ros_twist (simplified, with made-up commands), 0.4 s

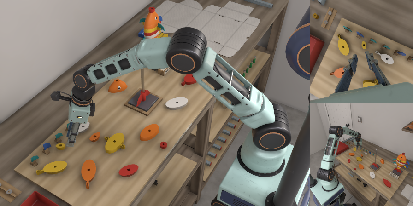R 634 222 90, 25 21 -95, 64 -77 0, 31. Base. Camera -76 821 1121, 37 -61 -70, -85 -52 0

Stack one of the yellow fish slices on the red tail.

twist: {linear: {x: 0.076, y: 0.013, z: -0.034}, angular: {x: 0.00, y: 0.01, z: -0.15}}
gripper: {position: 0.031}
cmd_vel: {linear: {x: 0.000, y: 0.000}, angular: {z: 0.000}}
